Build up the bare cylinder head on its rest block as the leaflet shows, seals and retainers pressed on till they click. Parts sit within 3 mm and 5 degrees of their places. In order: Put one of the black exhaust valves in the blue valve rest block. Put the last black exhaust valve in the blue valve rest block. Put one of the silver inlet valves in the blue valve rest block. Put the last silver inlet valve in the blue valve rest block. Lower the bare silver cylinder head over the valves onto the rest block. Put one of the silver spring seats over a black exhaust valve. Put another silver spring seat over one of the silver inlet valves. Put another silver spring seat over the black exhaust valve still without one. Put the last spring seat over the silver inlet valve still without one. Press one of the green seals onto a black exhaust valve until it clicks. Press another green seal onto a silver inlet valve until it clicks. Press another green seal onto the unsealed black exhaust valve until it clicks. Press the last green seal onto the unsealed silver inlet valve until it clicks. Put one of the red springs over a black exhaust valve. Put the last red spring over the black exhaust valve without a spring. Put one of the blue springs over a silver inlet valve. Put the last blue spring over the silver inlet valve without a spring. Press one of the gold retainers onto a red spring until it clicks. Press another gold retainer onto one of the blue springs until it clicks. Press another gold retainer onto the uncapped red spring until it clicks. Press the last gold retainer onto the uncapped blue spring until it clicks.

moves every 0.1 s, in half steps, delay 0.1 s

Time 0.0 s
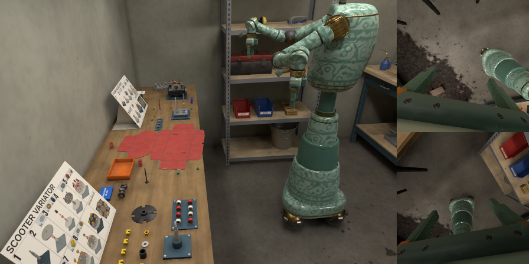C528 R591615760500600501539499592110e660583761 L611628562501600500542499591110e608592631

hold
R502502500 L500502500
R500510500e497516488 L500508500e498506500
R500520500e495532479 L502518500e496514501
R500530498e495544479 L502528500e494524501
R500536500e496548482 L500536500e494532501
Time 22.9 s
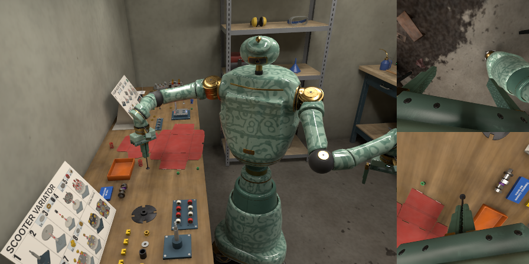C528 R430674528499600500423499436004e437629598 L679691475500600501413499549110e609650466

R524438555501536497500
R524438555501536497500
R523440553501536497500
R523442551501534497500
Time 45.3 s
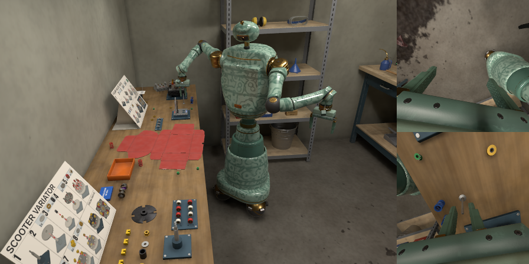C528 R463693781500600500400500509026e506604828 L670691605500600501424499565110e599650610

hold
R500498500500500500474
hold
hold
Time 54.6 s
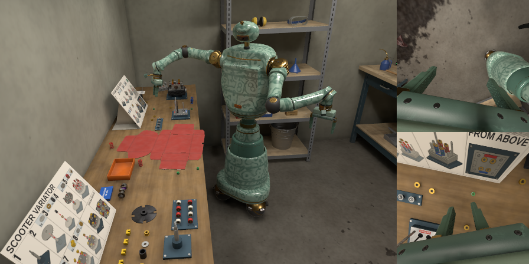C528 R410679750480598492459499591035e471610805 L670691605500600501424499565110e599650610

R468512520497520504500
R484506509499510503500
hold
hold
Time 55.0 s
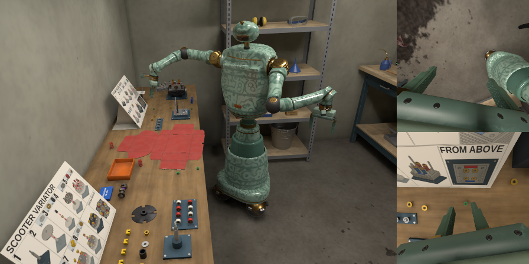C528 R403682754476597493474500597035e470612803 L670691605500600501424499565110e599650610

R501498502500500500500
hold
hold
hold
B499495497
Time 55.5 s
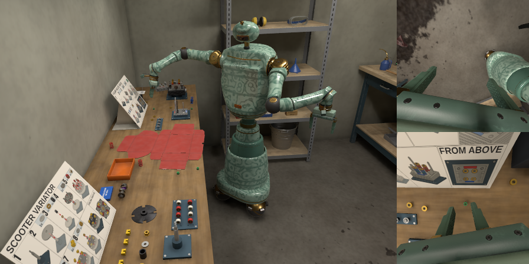C528 R403681754476597494474500597035e470612803 L670691605500600501424499565110e599650610

B498486491
B497476485
B496468479
B495461474
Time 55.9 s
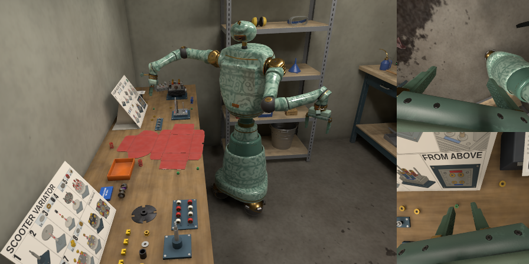C528 R399681765476597494477500597035e468612810 L661691608500600501426499568110e593650613

R500500500 B494456471
B493453469
B493452468
B493452469
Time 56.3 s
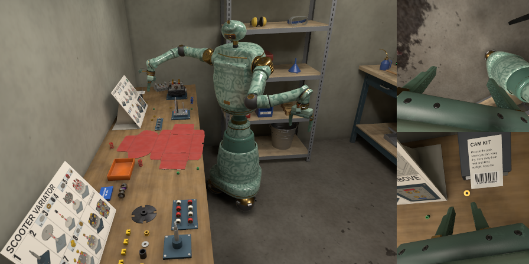C528 R391682795476597496486500599035e464612833 L638691616500600501432499574110e572650627

B493455471
B494461475
B496470480
B497478485
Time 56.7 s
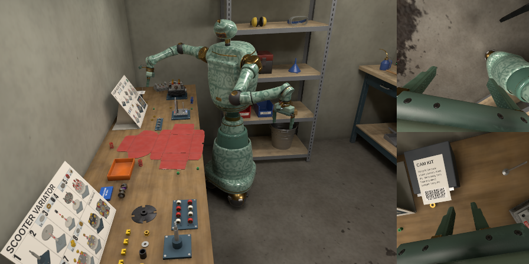C528 R385682828476597498494500600035e461612861 L616690627500600501439500579110e549650646

B499487491
hold
hold
hold
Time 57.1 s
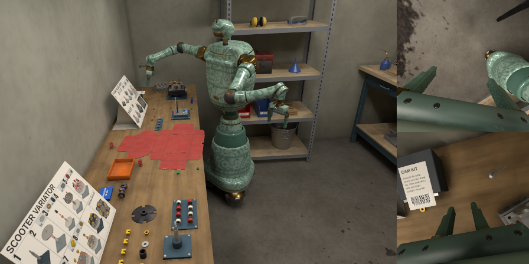C528 R384682833475597499496500600035e460612866 L612691629500600501440499580110e545650649

hold
hold
hold
hold
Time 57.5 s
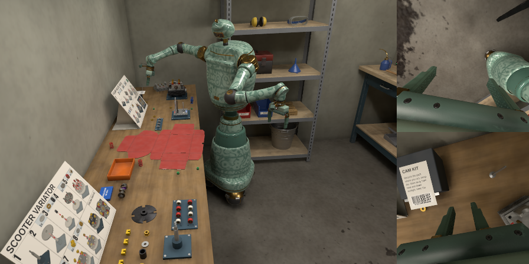C528 R384682833475597499496500600035e460612866 L612691629500600501440499580110e545650648

R490498516
R474500537
R454500562
R440500580501500501500
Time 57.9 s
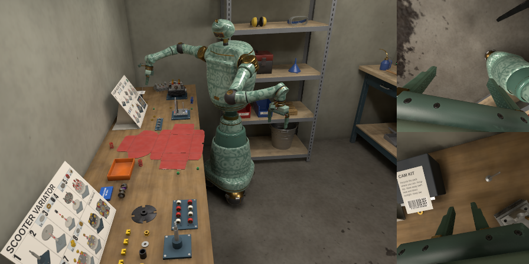C528 R379682839476597499496500600035e459614865 L613691629500600501440499580110e545650648

R433500591
R436500591
R450500573
R466500549
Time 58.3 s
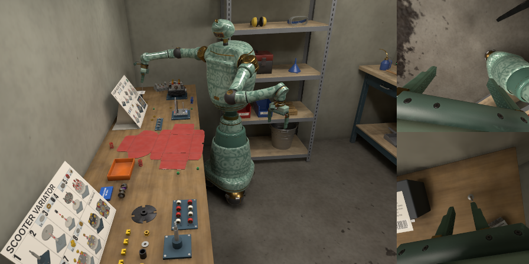C528 R367682857476597498495501600035e453624858 L612691629500600501440499580110e545650648

R483500526
hold
hold
hold
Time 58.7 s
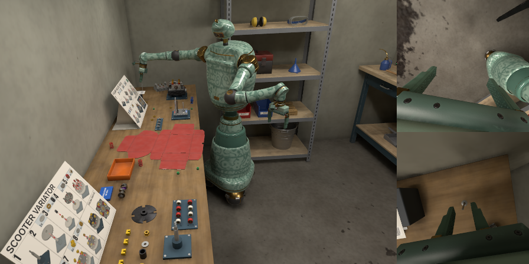C528 R365682860475597499495500600035e450626855 L612691629500600501440499580110e545650648

R504512499500502500492
R510526496
R510534496500500500500
R506536500
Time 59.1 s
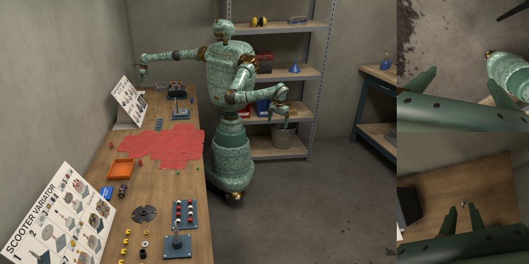C528 R366685859475597499496500600027e451626856 L612691629500600501440499580110e545650648

R501534499
R500530500
R500518500
R501506501
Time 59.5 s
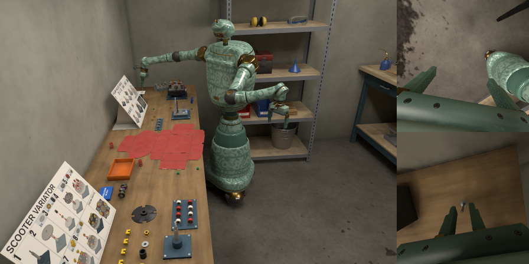C528 R366692859475597499496500600027e451629855 L612691629500600501440499580110e545650648

hold
hold
R500498500500500500474
hold
hold
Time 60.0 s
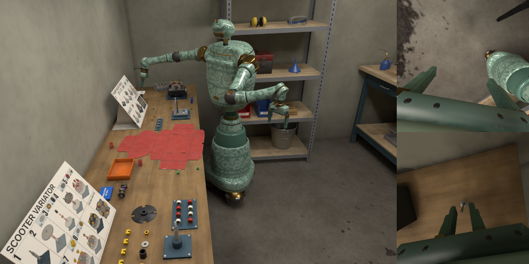C528 R366693859475597499496500600025e451629855 L612691629500600501440499580110e545650648

hold
R501496499
R501484499
R501472501
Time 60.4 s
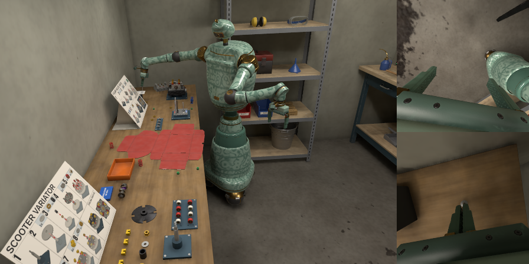C528 R366692859475597499496500600004e451629855 L612691629500600501440499580110e545650648

R501464501
R500466500
R500478500
hold
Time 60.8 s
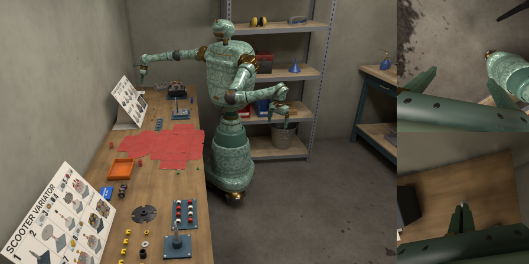C528 R366685859475597499496500600004e452626856 L613691629500600501440499580110e545650648

hold
hold
R508484491500498500500
R517470480500492500500
R534466454500484500500
